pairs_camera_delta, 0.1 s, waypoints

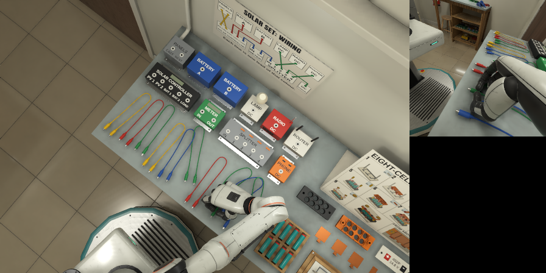R 39 285 1377, -24 45 86, -79 -60 9, 0, tips 25 54 154, 27 79 156, 9 63 91, -14 58 81, -31 58 73. Base. Camera 1404, 1 -16 -99

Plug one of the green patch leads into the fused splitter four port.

position x=+0 y=+0 z=-2 rotation rx=-0.3 ry=+0.3 rz=+0.5 thumb thumb_x=+1 thumb_y=+9 thumb_z=-5 index index_x=+1 index_y=-9 index_z=-5 middle middle_x=+0 middle_y=+1 middle_z=-1 ring ring_x=+0 ring_y=+0 ring_z=+0 little little_x=+0 little_y=+0 little_z=-1 | base forward=+0 left=+0 turn_left=+0.0
